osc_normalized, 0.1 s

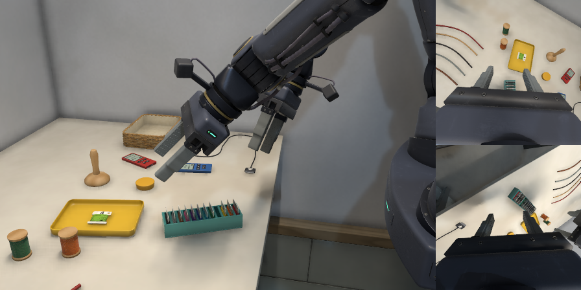R 432 77 136, 27 40 -87, 11 89 44, 64. L 551 266 167, 65 25 -72, 48 -87 13, 66. Camera 254 802 460, 32 -86 -40, -94 -35 0

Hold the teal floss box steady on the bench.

[-0.007, 0.048, -0.038, -0.065, -0.101, 0.133, -0.16, 0.116, -0.031, -0.069, 0.007, 0.029, 0.153, -0.19]
